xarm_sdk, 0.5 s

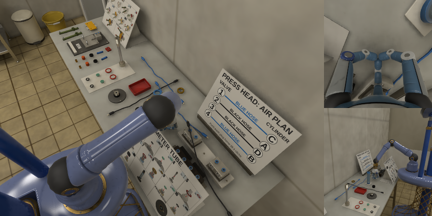R 513 162 16, 0 9 -100, 99 15 2, 5, tips 0 -10 132, 9 5 133, -8 5 133. Base. Camera 201 -321 982, 30 51 -81, 86 -50 0
arm.set_servo_cartesian([512.8, 162.3, 16.4, 179.1, -5.2, 98.6])
arm.set_gripper_position(27)
arm.move_thumb(0.0, -10.4, 132.3)
arm.move_index(9.1, 5.1, 132.8)
arm.move_middle(-8.4, 5.4, 132.8)
base.move(0.0, 0.0, 0.0)

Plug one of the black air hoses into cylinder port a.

arm.set_servo_cartesian([512.2, 163.1, 11.6, 178.9, -6.2, 98.6])
arm.set_gripper_position(269)
arm.move_thumb(0.0, -31.2, 134.2)
arm.move_index(25.6, 14.9, 132.7)
arm.move_middle(-25.4, 15.2, 132.7)
base.move(0.0, 0.1, 0.0)
